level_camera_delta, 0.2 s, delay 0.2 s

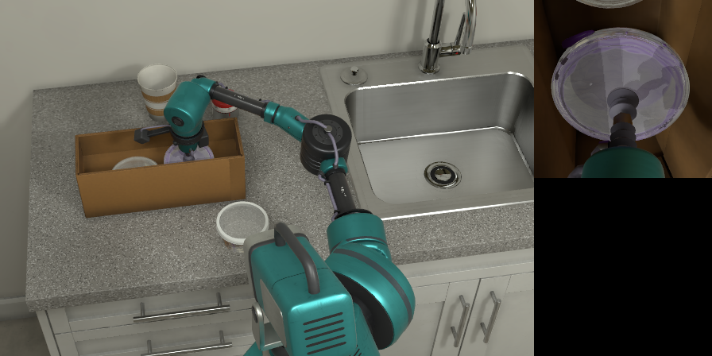R -169 1349 1301, -4 98 20, -38 -20 91, 0. Camera 1427, 0 73 68, 100 0 0

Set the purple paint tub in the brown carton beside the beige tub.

R501521500479500497500
